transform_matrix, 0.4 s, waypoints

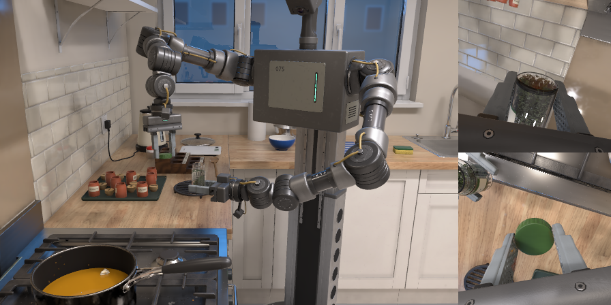R 557 -226 1155, 4 8 -100, 92 -40 0, 42. L 522 -127 1060, 23 -97 -4, 97 23 0, 42. Base. Camera 1454 673 1496, -78 -57 -26, -59 81 1
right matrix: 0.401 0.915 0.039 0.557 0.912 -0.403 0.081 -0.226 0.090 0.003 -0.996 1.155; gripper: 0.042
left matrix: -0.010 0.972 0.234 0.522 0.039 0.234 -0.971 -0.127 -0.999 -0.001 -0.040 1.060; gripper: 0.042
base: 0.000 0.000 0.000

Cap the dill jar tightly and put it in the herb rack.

right matrix: -0.488 0.872 0.037 0.538 0.873 0.488 0.014 -0.158 -0.006 0.039 -0.999 1.178; gripper: 0.033
left matrix: -0.010 0.972 0.234 0.522 0.039 0.234 -0.971 -0.126 -0.999 -0.001 -0.040 1.060; gripper: 0.033
